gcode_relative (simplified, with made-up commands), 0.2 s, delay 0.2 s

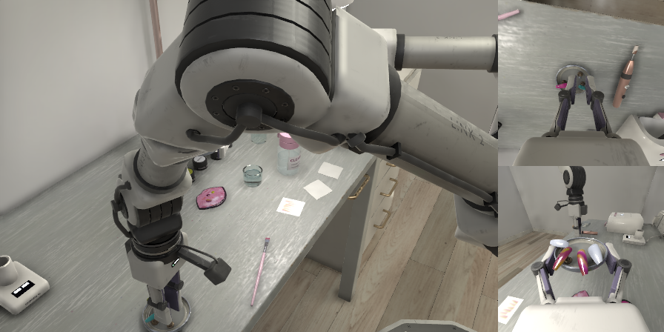R 608 163 143, -40 91 0, 91 40 0, 75. L 469 428 49, 0 0 -100, -10 100 0, 16. Camera 126 733 610, 45 -69 -56, -84 -54 0

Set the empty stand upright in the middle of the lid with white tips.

T1 G91 G1 X-0.1 Y0.4 Z0.0 A0.0 B0.0 C0.0 S65.7
T2 G91 G1 X-0.4 Y0.5 Z-5.7
